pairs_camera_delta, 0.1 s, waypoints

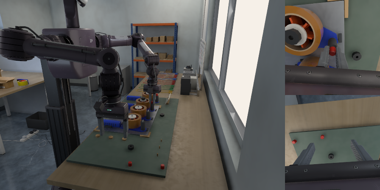R -110 146 724, 1 95 32, -97 -7 22, 84. L 67 47 1294, 1 95 32, 92 12 -38, 15. Base. Camera 551, -1 -95 -32

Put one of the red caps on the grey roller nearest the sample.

R: position x=+2 y=+1 z=+0 rotation rx=-0.2 ry=+0.0 rz=+0.1 | L: position x=+0 y=+0 z=+0 rotation rx=-0.1 ry=-0.5 rz=+0.1 grip=-15 | base forward=+0 left=-1 turn_left=+0.0
